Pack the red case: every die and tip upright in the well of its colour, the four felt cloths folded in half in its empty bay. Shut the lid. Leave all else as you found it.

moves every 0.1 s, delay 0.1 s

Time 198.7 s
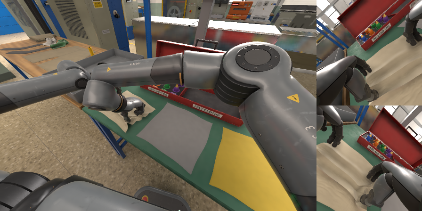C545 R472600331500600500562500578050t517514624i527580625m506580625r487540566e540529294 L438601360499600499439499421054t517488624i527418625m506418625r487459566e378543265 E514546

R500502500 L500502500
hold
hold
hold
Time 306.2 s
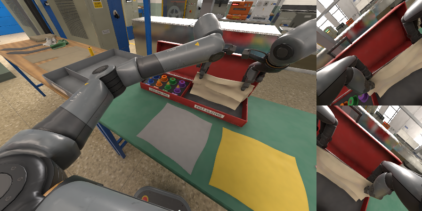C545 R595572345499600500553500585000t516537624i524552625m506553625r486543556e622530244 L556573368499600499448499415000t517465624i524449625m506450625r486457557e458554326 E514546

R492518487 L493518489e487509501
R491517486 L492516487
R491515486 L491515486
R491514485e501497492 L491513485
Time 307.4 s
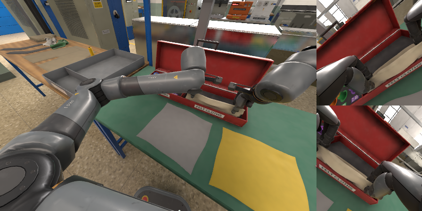C545 R582586325499600501553500585000t516537624i524552625m506553625r486543556e624529232 L544587349500600500448500415000t517465624i524449625m506450625r486457557e442563325 E514546

R488502481 L489503481
R488502480 L489504481e488501498
R488501481 L489504482
R490501484 L490504484
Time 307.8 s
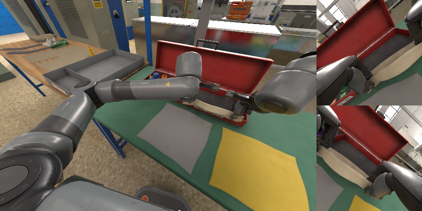C545 R577587316499600501553500585000t516537624i524552625m506553625r486543556e624529229 L539588341500600500448500415000t517465624i524449625m506450625r486457557e437565324 E514546

R491502486 L492504487
R494501490 L494503491
R496500493 L496502494
R498500496 L498501496
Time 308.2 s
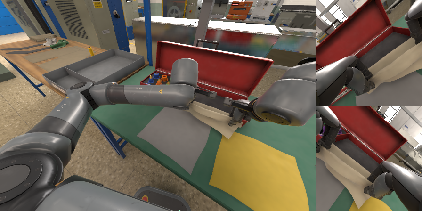C545 R574587311499600500553500585000t516537624i524552625m506553625r486543556e624528227 L536589336500600500448500415000t517465624i524449625m506450625r486457557e434566323 E514546

R499500498
L500500500500500501500
hold
hold
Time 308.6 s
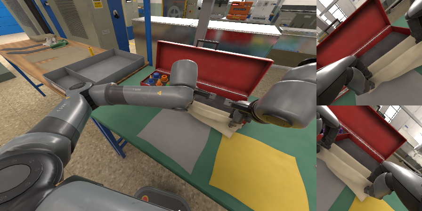C545 R573587310499600500553500585000t516537624i524552625m506553625r486543556e624528227 L536590335499600500448499415000t517465624i524449625m506450625r486457557e434566323 E514546

hold
hold
hold
hold
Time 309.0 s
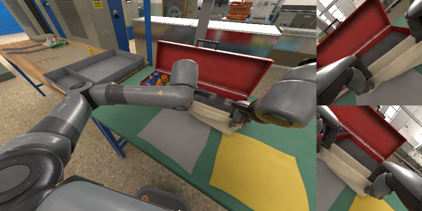C545 R573587310499600500553500585000t516537624i524552625m506553625r486543556e624528227 L536590335499600500448499415000t517465624i524449625m506450625r486457557e434566323 E514546

hold
hold
hold
hold
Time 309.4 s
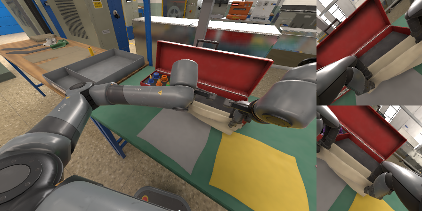C545 R573587310499600500553500585000t516537624i524552625m506553625r486543556e624528227 L536590335499600500448499415000t517465624i524449625m506450625r486457557e434566323 E514546

hold
R500502500 L500502500
R500504501 L500504500
R501506502 L500506501
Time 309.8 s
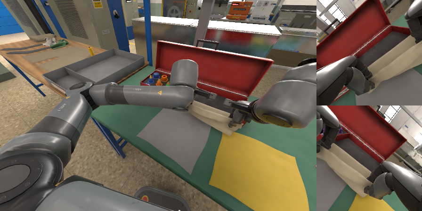C545 R573588311499600500553500585000t516537624i524552625m506553625r486543556e624528227 L536590335499600500448499415000t517465624i524449625m506450625r486457557e434566323 E514546

R502508502 L501508502
R502509502 L501509503
R502508503 L501509503
R503506506 L503507505
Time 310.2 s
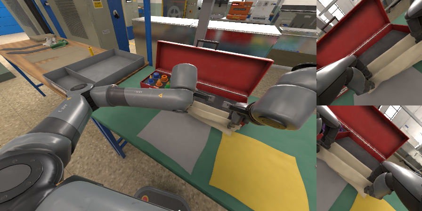C545 R574591311499600500553500585000t516537624i524552625m506553625r486543556e624529228 L536593336499600500448499415000t517465624i524449625m506450625r486457557e434568323 E514546

R504505507 L504504506
R504504505 L504502506
R503502504 L503501505
hold
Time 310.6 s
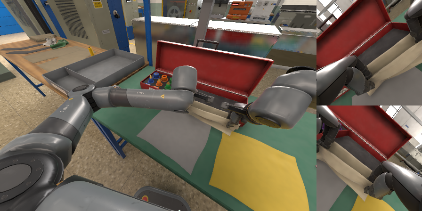C545 R576593314499600500553500585000t516537624i524552625m506553625r486543556e624530229 L538595339499600499448499415000t517465624i524449625m506450625r486457557e435568323 E514546

R501500502 L500500502
L500500501
R500500500
hold
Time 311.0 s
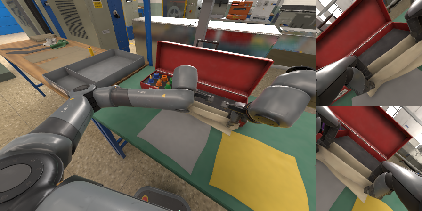C545 R576594315499600500553500585000t516537624i524552625m506553625r486543556e624530230 L538595339499600499448499415000t517465624i524449625m506450625r486457557e435568323 E514546

hold
Rt502517494i499490496m500493496 Lt502484495m500508496
R499500499t501503500i500505502m500507502r500499502 L499500499t501498500i501494501m500493501r500501502
R499500498t500473502i503534503m500527504r500499505 L499500498t500526503i503472504m500464504r500502506
R498500497t500454499i504547500m500548501r500497507 L498500497t500544499i505450499m500446500r500501507
R498500497t500453497i504546496r500498507 L498500497t500544497i504458498m500456499r500500506
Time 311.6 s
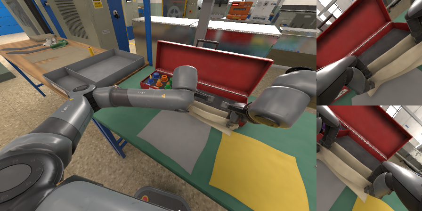C545 R576594314499600500553500585045t517516626i526577629m506578629r487541561e625530230 L537595338499600499448499415043t517486627i526422629m506430628r487459562e435568323 E514546

R498500497m500527497r500500506 L499500500t500527495i503474495m500461496r500501505
R501501501m500521496r500500504 L501502504i502481495m500465494r500501503
R502502503i501509497m500518496 L502502506i502482494m500462491
R502500503i501509497m500517496 L502501506i502480493m500462490
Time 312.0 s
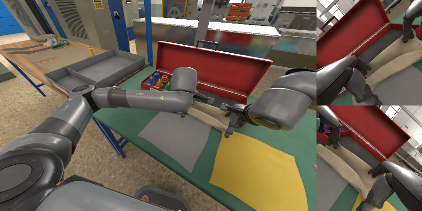C545 R575593313500600501552499585096t517488622i528601625m506600626r487540567e625530230 L537594337500600501448500415088t517512622i528405627m506410626r487460566e435569324 E514546

R503498504i501509497m500516496 L503498508i502480493m500463489
R504494505m500514496 L504494509i502481493m500464489
R504491505i501506498m500513496 L504492510i502482492m500465488
R503496505i500501499 L504496510i502481492m500468489
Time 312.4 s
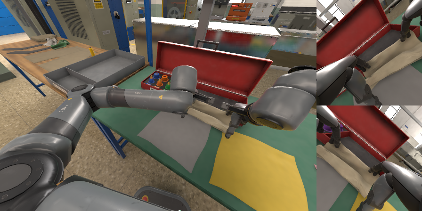C545 R575590313500600501553499585096t517488622i529608623m506613623r487540567e625529229 L536592336500600501448501415096t517512622i529396624m506392622r487460566e435567324 E514546

Ri500498501m500495502 Li500499499m500501501
Ri500497501m500490503 Li499507503m500520509
Li499510504m500523510
R499499499 Li499506503m500515506
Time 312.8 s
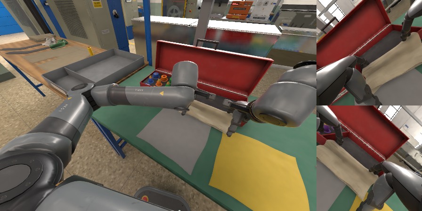C545 R575590313499600500553500585096t517488622i529607623m506610624r487540567e624529228 L537591337499600500448499415096t517512622i530389621m506382621r487460566e435567323 E514546

Rm500498501 Lm500507502
R500500501 L500501501i500501501
hold
hold
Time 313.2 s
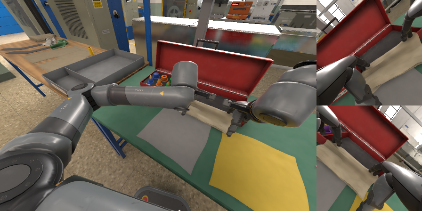C545 R575590313499600500553500585096t517487622i529607623m506607625r487540567e624529228 L537591337499600500448499415096t517512622i529394623m506393624r487460566e435567323 E514546

hold
hold
R500499500499500500500 L500499500499500500500
R500497501498500501500 L500498500498500501500
R500495501498500502500 L501496501497500502500
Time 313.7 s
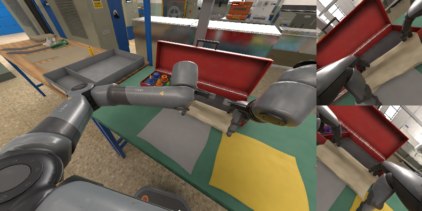C545 R575589313499600499553501585096t517487622i529607623m506607625r487540567e624529228 L537591337499600499448498415096t517512622i529394623m506393624r487460566e435567323 E514546

R501495501497500502500 L501494501496500502500
R501494501496500502500 L501493500496500502500
R500494501496500502500 L500493501496500502500
R500494501496500502500 L501494502497500502500
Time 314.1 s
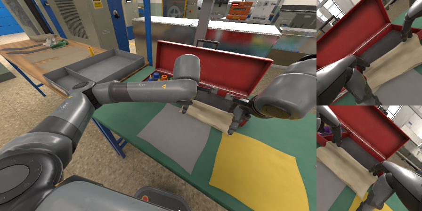C545 R575587313496600494552508585096t517487622i529607623m506607625r487540567e624529229 L537589337495600492448491415096t517512622i529394623m506393624r487460566e438565324 E514546

R501494502496500502500 L501494502497500502500
R502495503496500502500 L502494502496500502500
R503495503497500502500 L502495502496500502500
R502496503497500503500 L502496503496500502500
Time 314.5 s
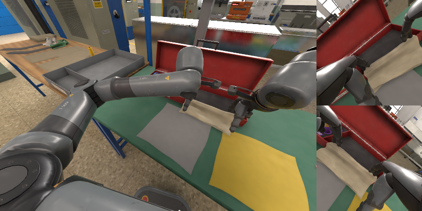C545 R575584314493599488552514584096t517487622i529607623m506607625r487540567e624529230 L537586338492599487449485415096t517512622i529394623m506393624r487460566e440563325 E514546

R502497503496500503500 L502497503496500502500e506492502
R502499504496500502500e499498505 L502498503496500502500
R503499505496500502500 L501498503496500502500
R503497505496500502500 L502497503497500502500
